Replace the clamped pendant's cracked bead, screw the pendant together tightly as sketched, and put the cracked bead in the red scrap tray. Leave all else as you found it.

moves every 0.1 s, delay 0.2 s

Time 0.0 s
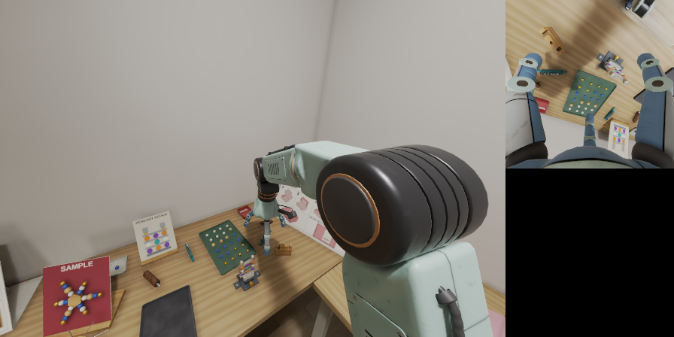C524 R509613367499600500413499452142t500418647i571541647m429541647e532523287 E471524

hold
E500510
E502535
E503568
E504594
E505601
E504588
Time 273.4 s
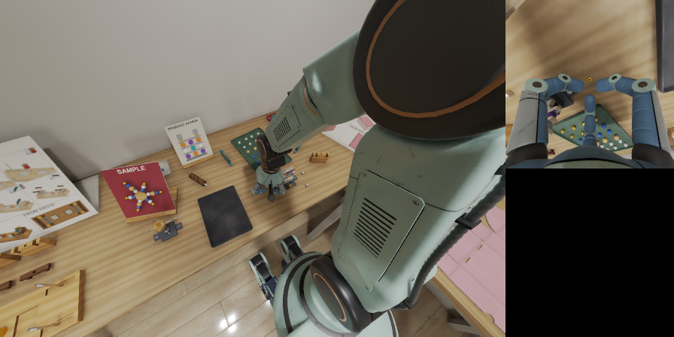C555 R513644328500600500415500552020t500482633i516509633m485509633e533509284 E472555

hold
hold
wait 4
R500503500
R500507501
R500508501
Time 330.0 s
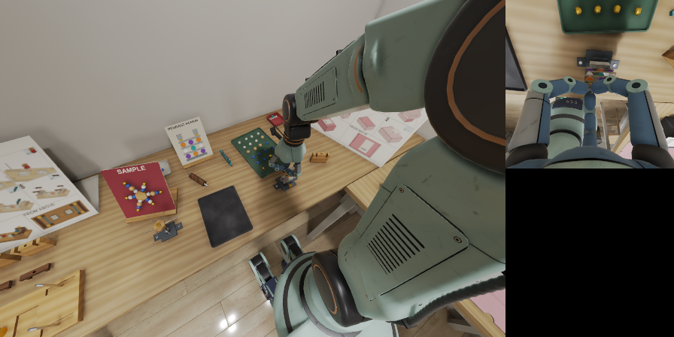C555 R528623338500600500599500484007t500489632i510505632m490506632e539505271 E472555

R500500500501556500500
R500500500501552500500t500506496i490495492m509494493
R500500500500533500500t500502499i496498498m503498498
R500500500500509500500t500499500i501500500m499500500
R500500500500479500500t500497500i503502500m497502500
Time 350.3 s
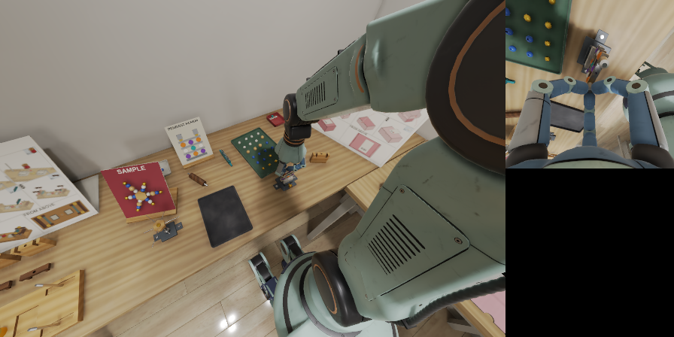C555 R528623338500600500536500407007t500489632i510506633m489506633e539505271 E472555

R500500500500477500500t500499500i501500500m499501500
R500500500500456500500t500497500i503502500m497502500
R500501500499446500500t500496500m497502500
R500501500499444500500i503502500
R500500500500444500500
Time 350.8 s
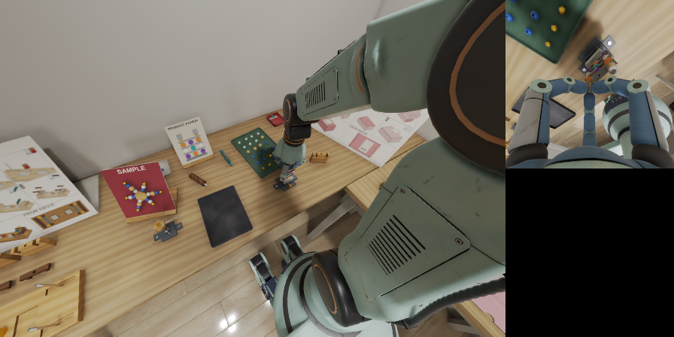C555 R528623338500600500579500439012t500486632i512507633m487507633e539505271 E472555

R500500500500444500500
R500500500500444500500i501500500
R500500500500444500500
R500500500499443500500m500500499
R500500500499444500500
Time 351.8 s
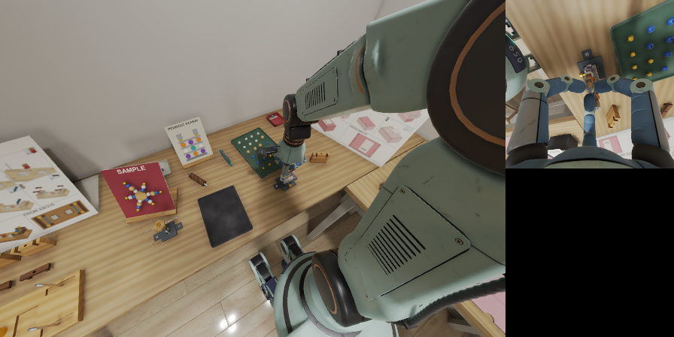C555 R528623338500600500513500599015t500485633i514508633m486507632e539505271 E472555

R500500501500443500500m500501501
R500500500500443500500
R500500500500444500500
R500500500499445500500
R500500500500444499500
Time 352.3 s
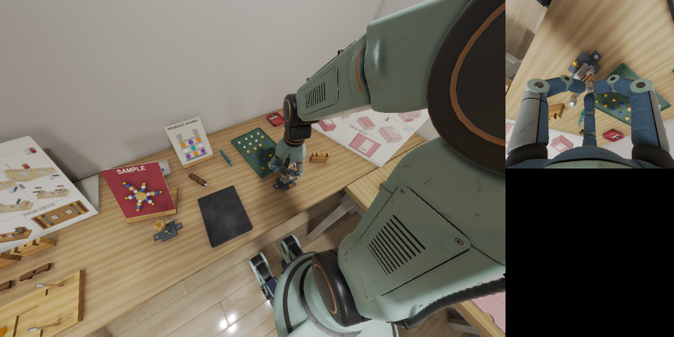C555 R528623338500600500421499561015t500485633i514508633m486508633e539505271 E472555

R500500500500443499500
R500500500500445500500
R500500500499444500500
R500500500499444500500
R500500500500444500500
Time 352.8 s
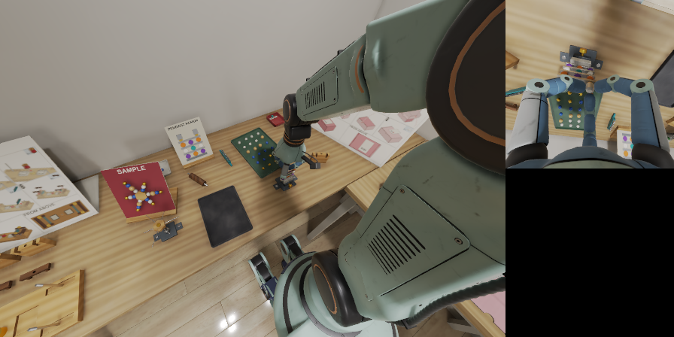C555 R528623338500600500408500462015t500485632i514508633m486508633e539505271 E472555

R500501500500444500500
R500500500500444500500
R500500500500448500500t500505500i496497500m505497500
R500500500500466500500
Rt500505500i496497500
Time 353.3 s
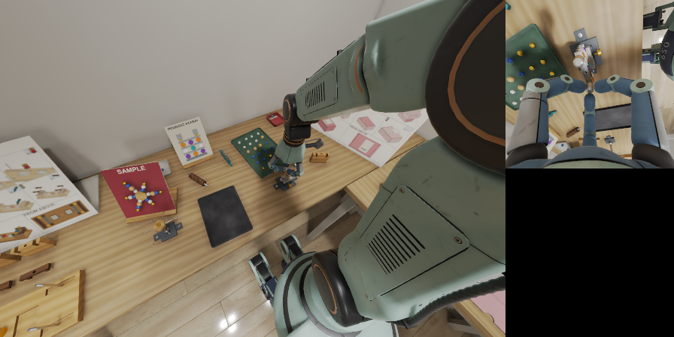C555 R528623338500600500484500401013t500486633i513508633m487507633e539505271 E472555

R500500500500498500500t500499500i495497500m500500499
Rt500503498i495497497m506497496
Rt500507495i491495492m510494492
Rt500510493i488493489m514492489
Rt500507495i492495493m510494493
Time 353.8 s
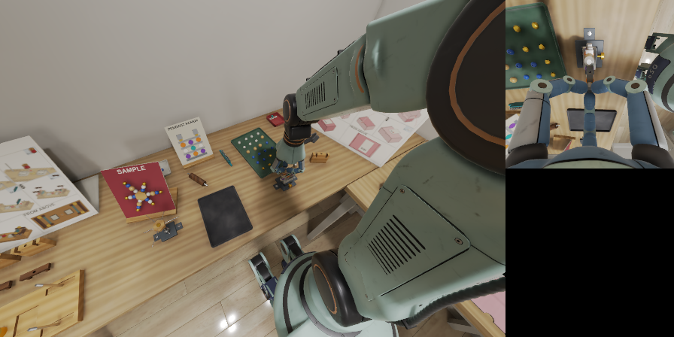C555 R528623338500600500495500400007t500488633i510505633m490506633e539505271 E472555

hold
hold
R500500500500521500500m509494493
R500500500500543500500
R500500500500551500500i490495492m510494493
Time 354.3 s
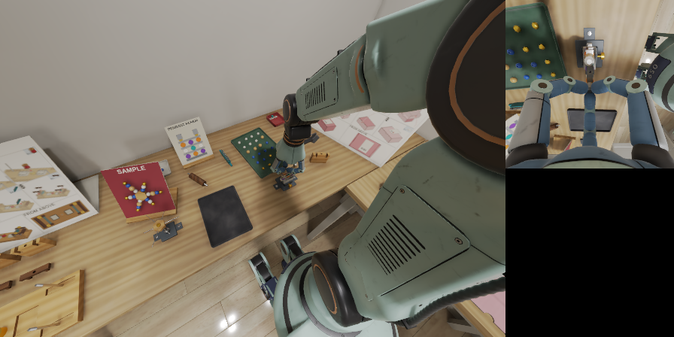C555 R528623338500600500483500401007t500488632i510505633m490506633e539505271 E472555

R500500500500551500500t500508494i489494491m511493492
R500500500500551500500t500509493i488493489m512492490
R500500500500552500500t500510493i487493489
R501500500500551500500
R501500500500548500500
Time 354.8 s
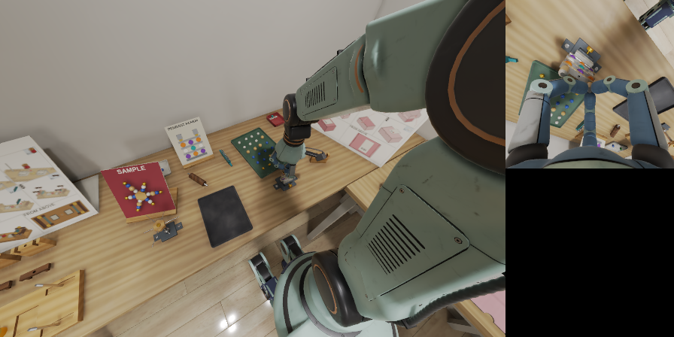C555 R528623338500600500410500457007t500488632i510505633m490506633e539505271 E472555

R500500500500530500500
hold
R500500500500502500500t500508494i489494490m510492492
Rt500507495i491495492m508493494
hold
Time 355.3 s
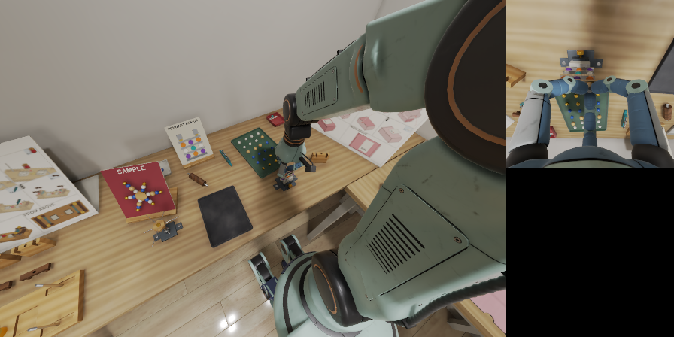C555 R528623338500600500400500502007t500489632i510506633m490506633e539505271 E472555

hold
R500500500500517500500
R500500500501535500500
R500500500501542500500i490495492m509493493
R501500500500542500500t500508494i489494490m510492492
R501500500500541500500t500509493i487493489m511492491
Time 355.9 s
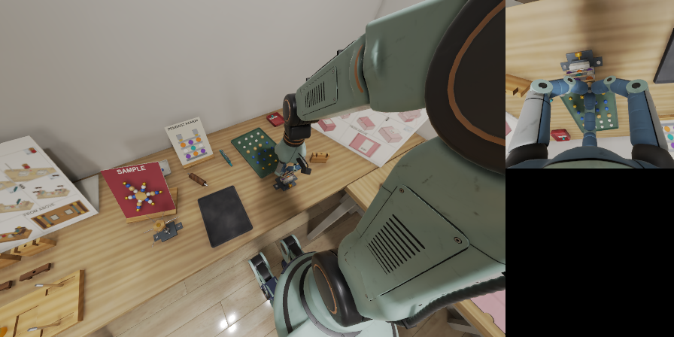C555 R528623338500600500406500534007t500489633i510506633m490506633e539505271 E472555

R500500500500541500500m512491490
R500500500500543500500
R501500500500539500500t500510493
R501500500501524500500
hold
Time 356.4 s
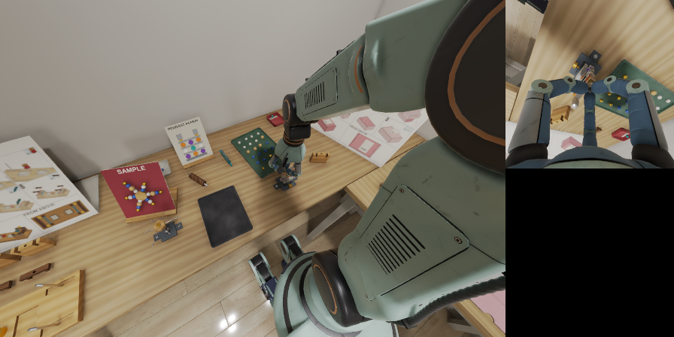C555 R528623338500600500457500590007t500489632i510506633m490506633e539505271 E472555

hold
hold
R500500500500517500500
R501500500500535500500
R501500500500542501500
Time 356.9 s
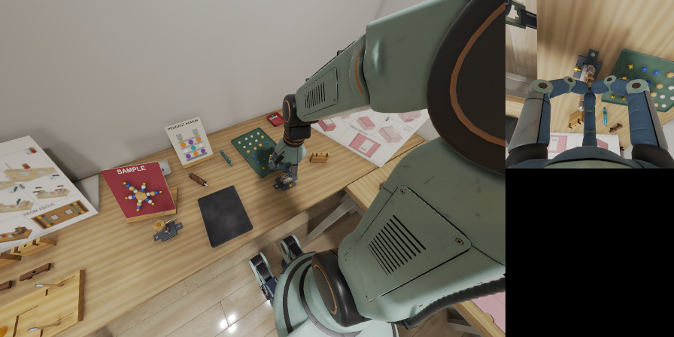C555 R528623338500600500474500596007t500489632i510506633m490506633e539505271 E472555

R501500500500542501500
R501500500500542500500
R500500500500542499500
R500500500501541500500
R501500500501538500500
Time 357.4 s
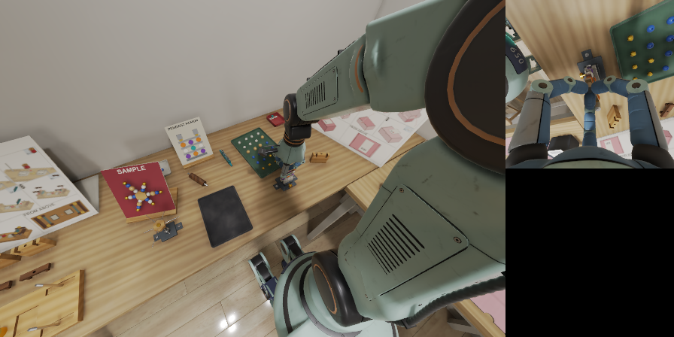C555 R528623338500600500549500587007t500489632i510505633m490506633e539505271 E472555

R501500500500525500500
hold
hold
Ri486493488m511491491
hold
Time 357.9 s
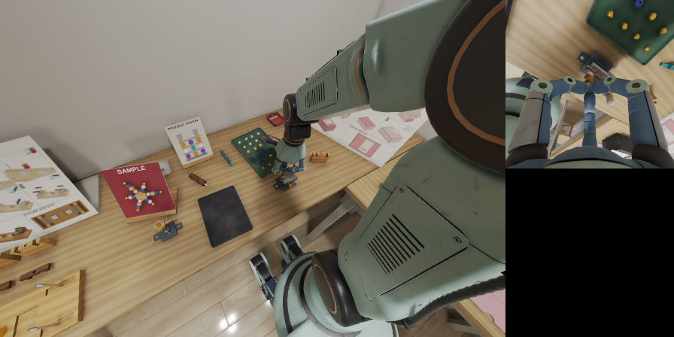C555 R528623338500600500582500557007t500489632i510505633m490506633e539505271 E472555

R501500500500500500500
hold
R501500500500502500500
R500500500500517500500
R500500500501533500500
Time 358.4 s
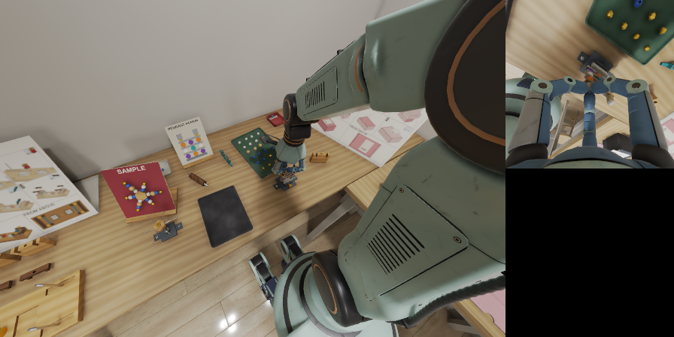C555 R528623338500600500582500557007t500489633i510505633m490505633e539505271 E472555

R501500500501540500500
R501500500500542500500
R501500500500542500500
R500500500500542500500
R500500500500541500500
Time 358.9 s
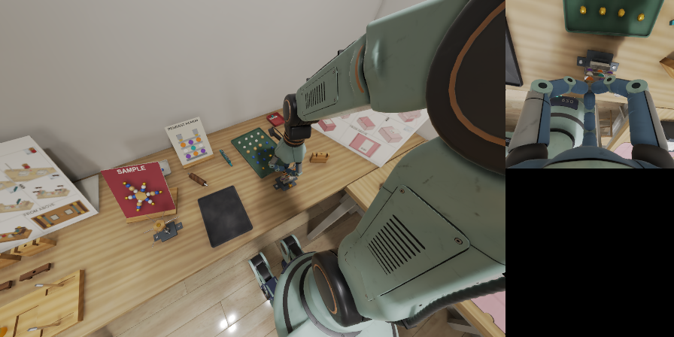C555 R528623338500600500600500496007t500489633i510505633m490505633e539505271 E472555

R500500500500539500500
R500500500500525500500
R500500500500509500500
Rt500509494i489494490m509492493
Rt500507495i491495492m507493495
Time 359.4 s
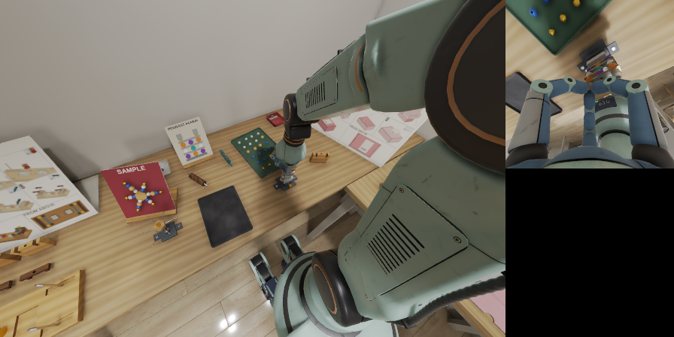C555 R528623338500600500580500440007t500489633i510506632m490505633e539505271 E472555

hold
hold
R500500500500517499500
R500500500500534499500
R500500500501539500500t500508494i491494492m509494493
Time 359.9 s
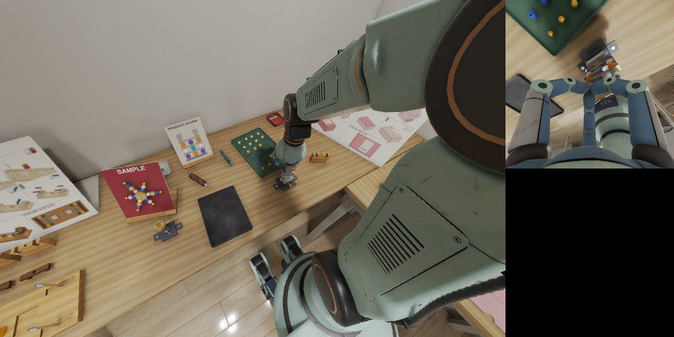C555 R528623338500600500580500440007t500488633i510506632m489505633e539505271 E472555

R500500500501537500500m508494494
R500501500500524500500i490496493
Rt500507495m507492494
Ri489497492m507491493
Rt500508494i487497491m509490492
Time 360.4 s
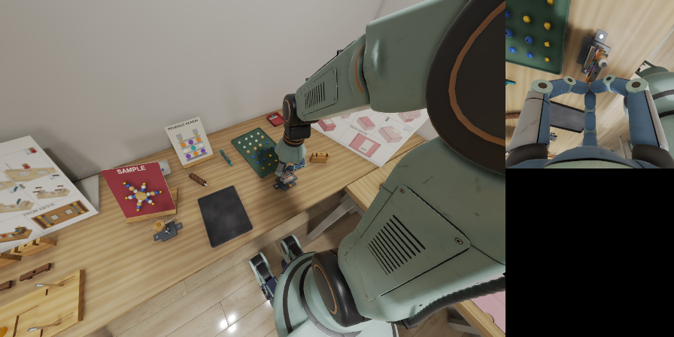C555 R528623338500600500532500405007t500489632i511504632m490507633e539505271 E472555

Rt500509493i486496490m510489491
Rt500510493i485496489m510489490
Rt500508495i489497492m509492493
Rt500503499i496499498m503497498
Rt500499500i501500500m499500500
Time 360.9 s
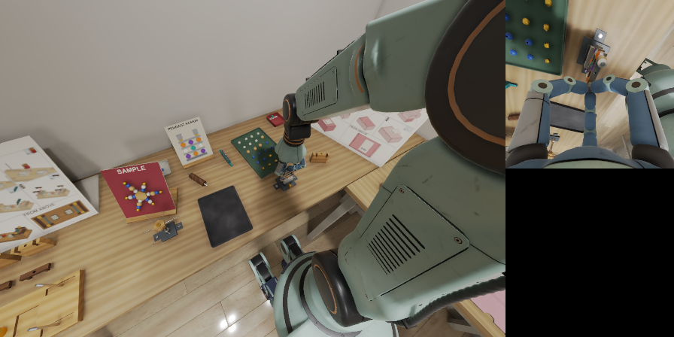C555 R528623338500600500532500405007t500489632i511504632m490507633e539505271 E472555

Rt500496500i503502500m497502500
Ri504502500m496502500
Ri503502500
hold
Rt500499500i500502500
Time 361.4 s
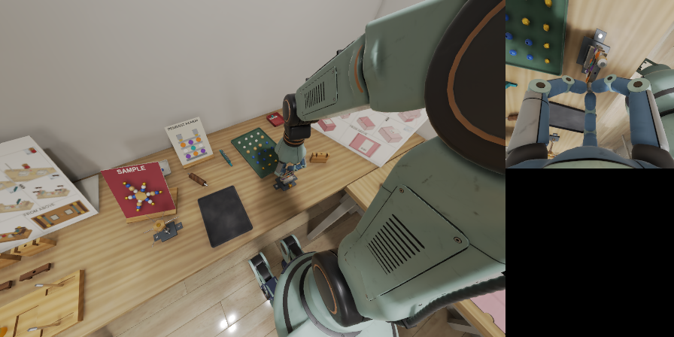C555 R528623338500600500532500405013t500485632i514505632m488508633e539505271 E472555

hold
Rm500499499
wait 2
R500497500
R500494500
R500493500
R500493500
R502493501500497500500i500501500
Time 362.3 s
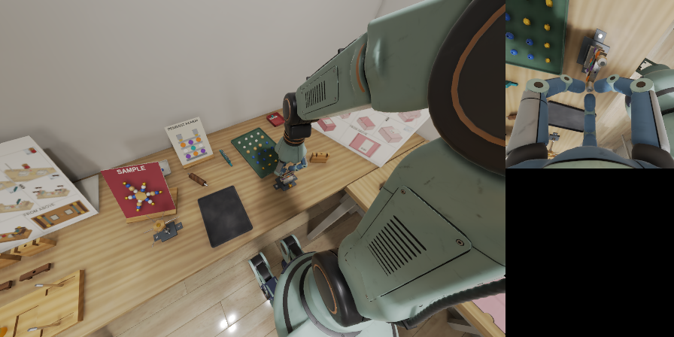C555 R528622338500600500532500405015t500484632i514507632m487508632e539505270 E472555

R503494501500492500500
R503496502500477500500
R502498502500461500500
R502500501500455500500
R503500501500454500500
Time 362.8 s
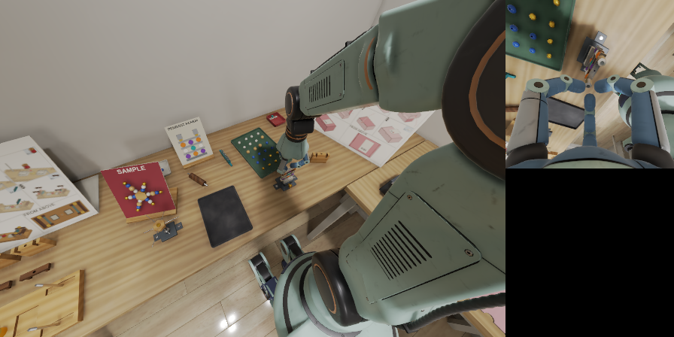C555 R529618338500600500554500416016t500484632i514508632m487508632e540505268 E472555

R503500502499453500500
R502500502499452500500
R502500501500453500500
R503500501500453500500
R503500501500453500500
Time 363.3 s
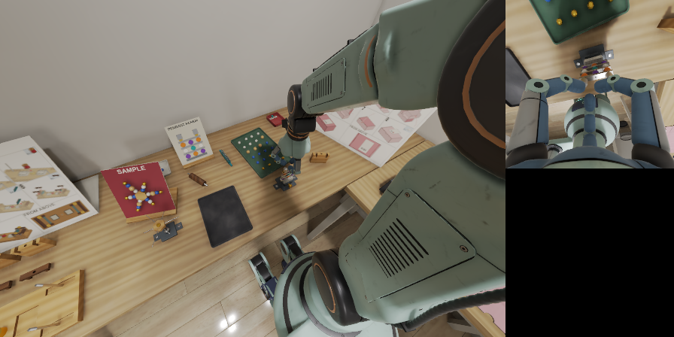C555 R530618339500600500599500487016t500484632i514508632m487508632e539505269 E472555

R502500501500452500500
R502500501500452500500
R503500501500454500500
R503500502499454500500
R502500502499453499500
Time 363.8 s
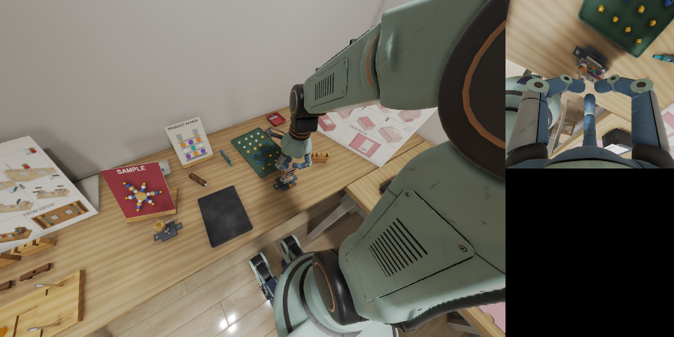C555 R531618340500600500573500568016t500484632i514508632m487508632e539505269 E472555

R502500501500454500500
R502500501500453500500
R503500501500453500500
R503500501500453500500
R503500501499454500500
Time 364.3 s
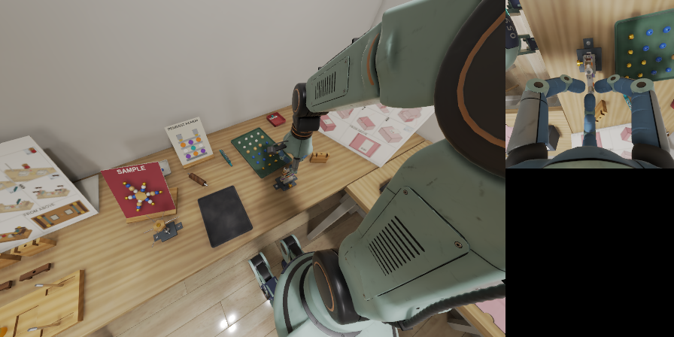C555 R533618340500600500494500600016t500484632i514508632m487508632e539505270 E472555

R502500501499453499500
R502500502500452500500
R502500501500453500500
R503500501500454500500
R502500501500453500500
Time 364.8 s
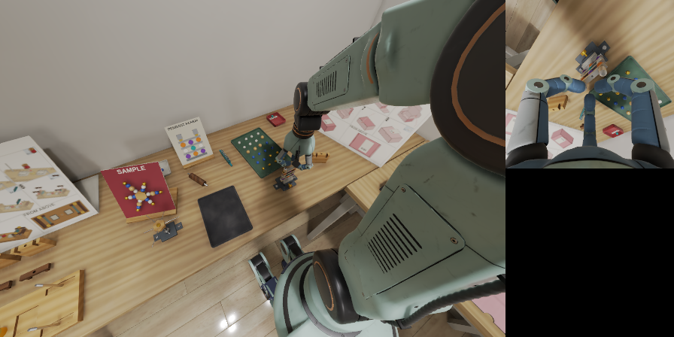C555 R534618341500600500419500559016t500484632i514508632m487508632e539505270 E472555

R502500502500453500500
R502500501500454500500
R503500501500454499500
R503500501500453499500
R502500502499453500500
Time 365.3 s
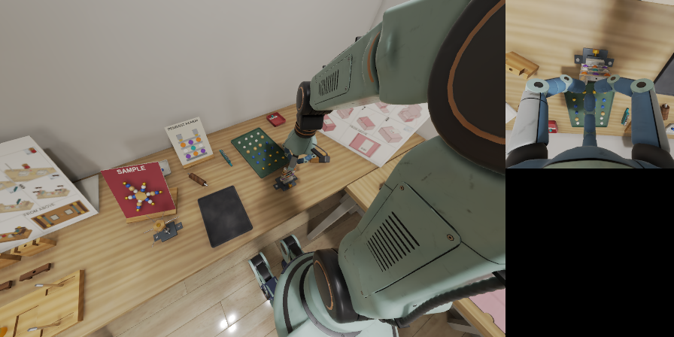C555 R535618342500600500403500477016t500484632i514508632m487508632e539505270 E472555

R502500502499454500500
R503500501500453500500
R503501501500455500500
R502503501500466500500
R501505501500481500500
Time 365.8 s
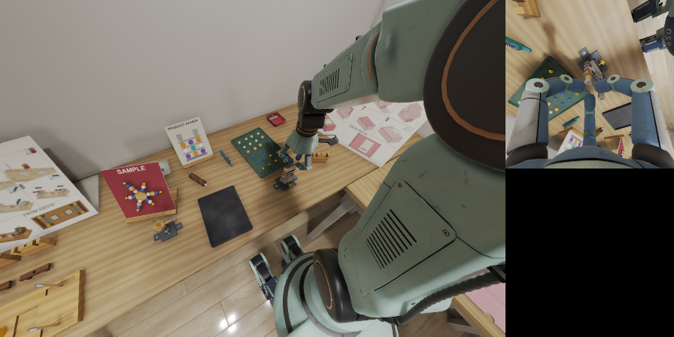C555 R537618342500600500456500410016t500484632i514508632m487508632e539505271 E472555

R501507500500491500500
R501508500
R500508500
R500506500t500505500i496498500m504498500
R500503500
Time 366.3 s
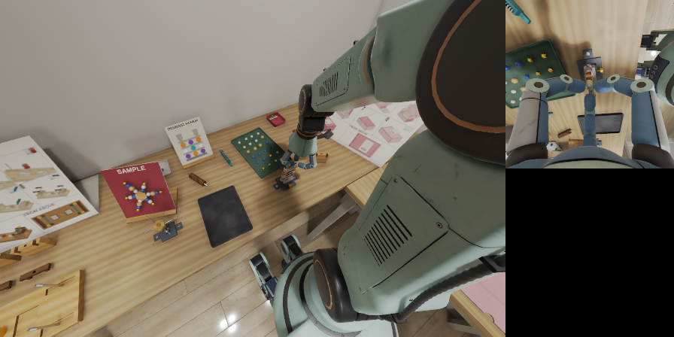C555 R537622343500600500480500402016t500484632i514508632m487508632e539506274 E472555

Ri496498500m504498500
Rt500499500i496497500m500499500
Ri496497500
Rt500501499i500500499m501499499
Rt500505497i496498496m506497496
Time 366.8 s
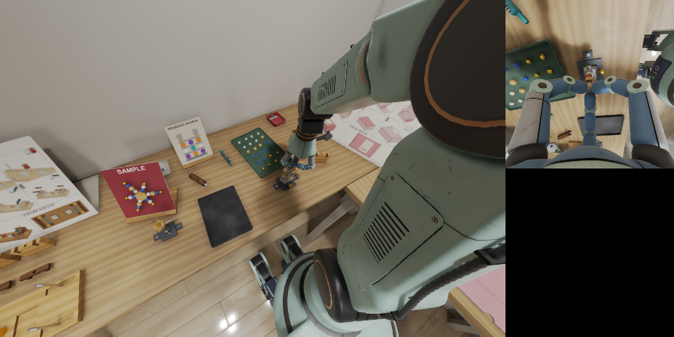C555 R537623343500600500480500402008t500487633i510506633m489506633e539506274 E472555

Rt500508496i493496494m510495494
Rt500506497i494496496m508496495
Ri493496495m508495494
Rt500506496i492495494m509494493
Rt500507496m510494493
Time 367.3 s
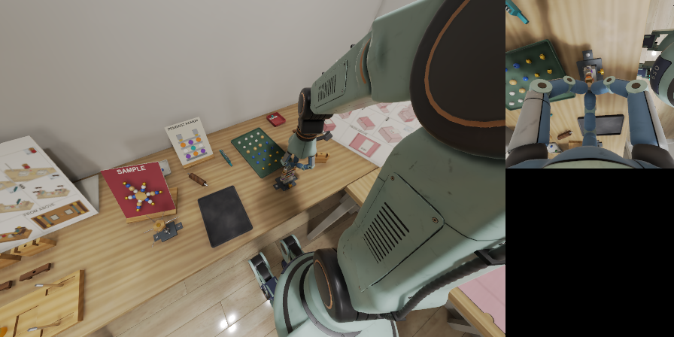C555 R537623343500600500480500402007t500488632i509505632m490506633e539506274 E472555

Rt500508495i491495493m510494492
R500501500500503500500m511493492
R500501500500520500500i490494492
R500501500500539500500i489494492m512493491
R500501500500548500500t500509494i488493491m513492490
R500501500500549500500i488493490
R500501500500549500500
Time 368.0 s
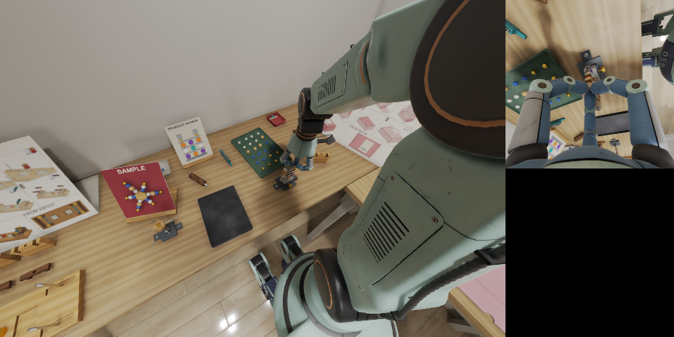C555 R537623343500600500453500412007t500488632i509505632m490506633e539506275 E472555

R500501500501549500500
R501501500501549500500
R501500500500550500500
R501501500500550500500
R501501500500550500500
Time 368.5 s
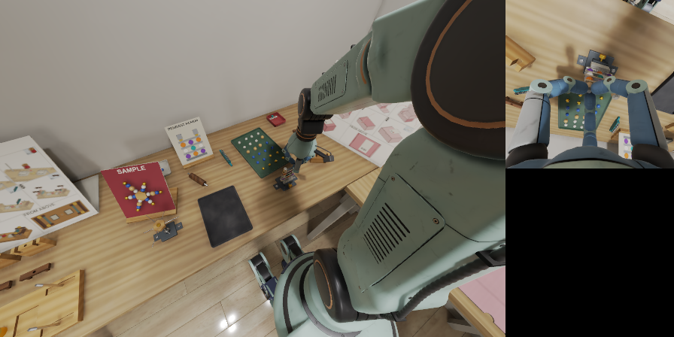C555 R537623343500600500400500491007t500488632i509506632m490506633e539506274 E472555

R501501500500548500500
R501501500500550500500
R501500500500549500500
R501500499500546500500
R501501499500530500500
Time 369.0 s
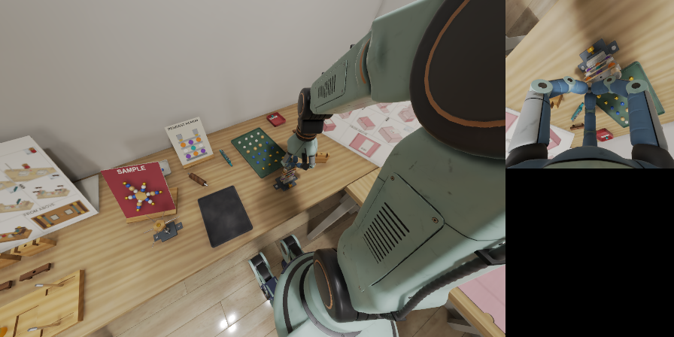C555 R537623343500600500432500573007t500489632i510506632m490507633e539506274 E472555

hold
hold
Ri487493490m512490489
hold
hold
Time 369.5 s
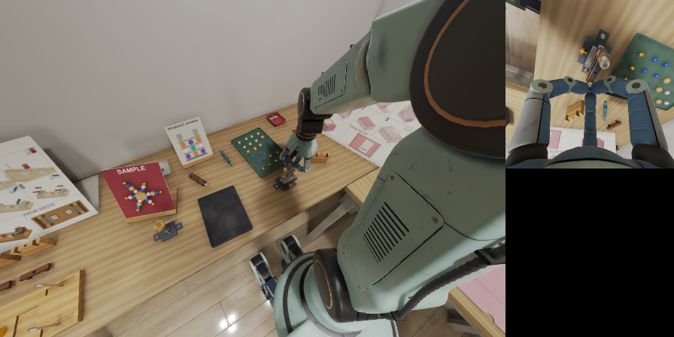C555 R537623343500600500461500592007t500489632i510505632m490507633e539506274 E472555

R501501499500518500500
R501501499500535500500
R501501499500541500500
R501501499500543500500
R501501499500542500500
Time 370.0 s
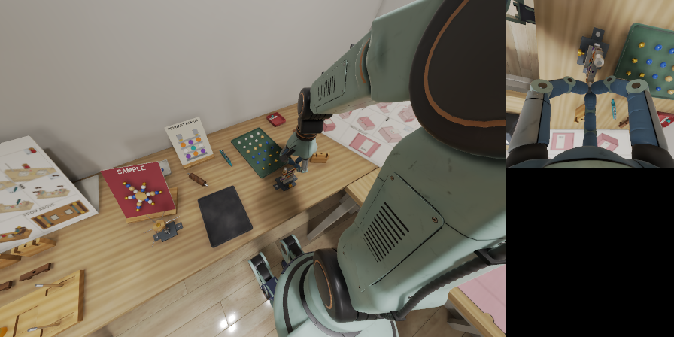C555 R537623343500600500493500600007t500489632i510505632m490507633e539506275 E472555

R501501499501543500500
R501501499501543500500
R501501499500541500500i486494489
R500501499500525500500
R500501499500510500500
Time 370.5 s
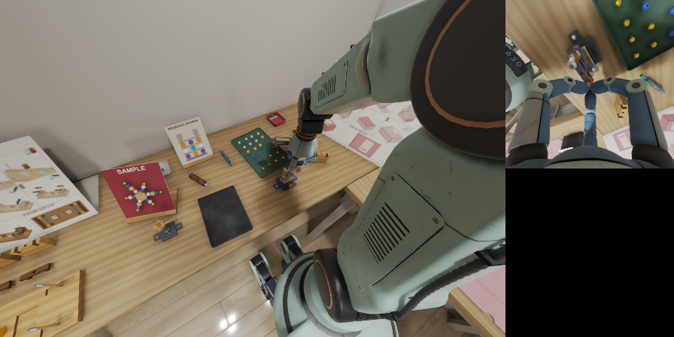C555 R537623343500600500565500576007t500489632i510505632m491507633e539506274 E472555

hold
hold
hold
hold
hold
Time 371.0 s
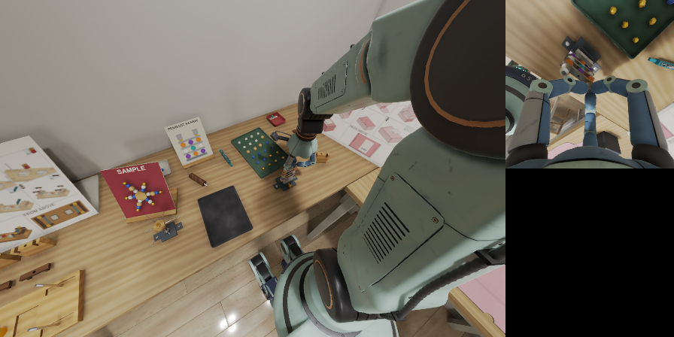C555 R537623343500600500576500565007t500489632i510505632m491507633e539506274 E472555

hold
R500501499500523500500
R500501499500546500500i485495489m511489489
R500501499500556500500
R500501499500553500500
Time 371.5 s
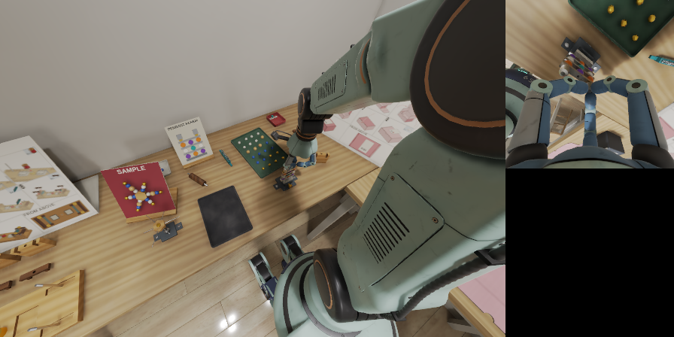C555 R537623343500600500589500546007t500489632i510505632m491507633e539506274 E472555

R500500499500534500500
R500500499500513500500
hold
hold
hold
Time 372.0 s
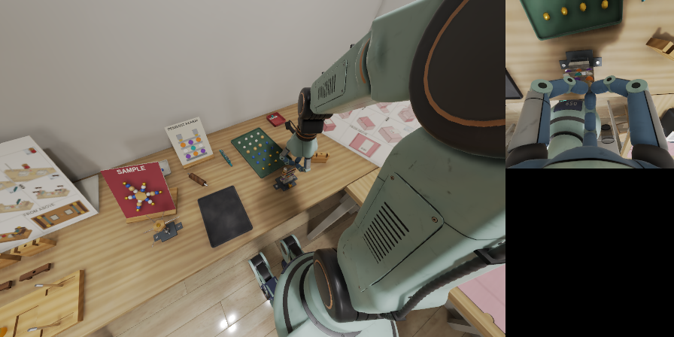C555 R537623343500600500599500487007t500489632i510505632m490507633e539506274 E472555

hold
hold
R500501499500523500500
R500501499500547500500
R500501499500556500500
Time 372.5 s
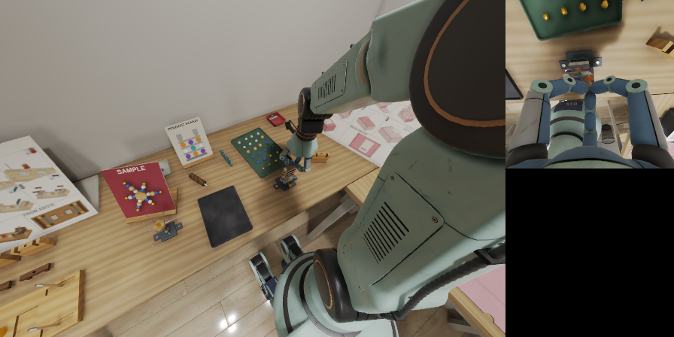C555 R537623343500600500599500483007t500489632i510505632m490507633e539506274 E472555

R500501499501554500500i484496489m511488489
R500501499501533500500
R500501499500513500500
hold
hold
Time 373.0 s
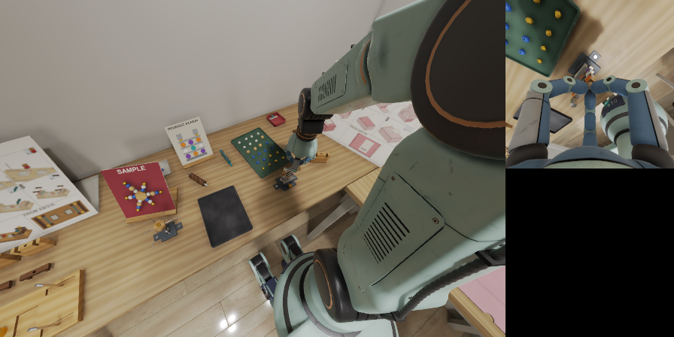C555 R537623343500600500559500419007t500488632i510505632m491506632e539506274 E472555

hold
hold
R500501500
hold
R500501500500508500500
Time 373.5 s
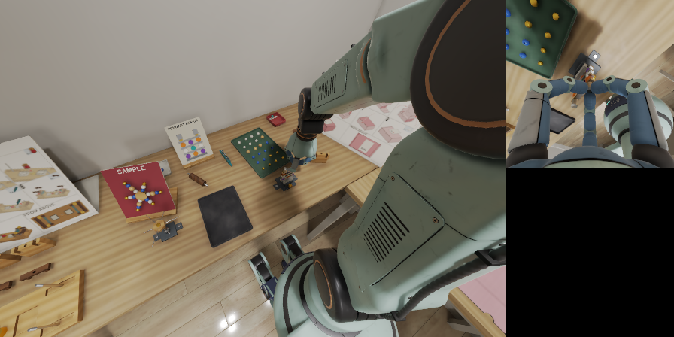C555 R537623343500600500557500418007t500488632i510505632m490506632e539506274 E472555

R500501500500520500500
R500501500500527500500i484497489
R500501500500529500500
R500501500500521500500
hold
